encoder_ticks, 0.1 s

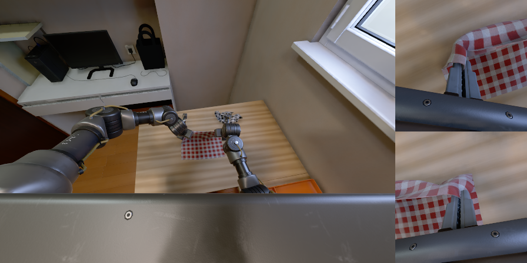R joints 9 -4 -15 90 15 -73 -6, 553 -148 115, 43 7 -90, 9 -100 -3, 2. L joints 61 15 -97 78 -50 -35 115, 547 71 112, 31 -13 -94, -44 -90 -2, 2. Torso joints 943. Base. Head 0 58. Camera 119 0 844, 53 0 -85, 0 -100 0
2153,1999,1878,3070,2223,1214,1983,2,2741,2216,944,2937,1477,1648,3353,2,943,0,0,2048,2048,2709

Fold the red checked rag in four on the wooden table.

2139,2003,1873,3062,2228,1191,1985,4,2723,2205,946,2928,1450,1654,3368,4,943,0,0,2048,2048,2709
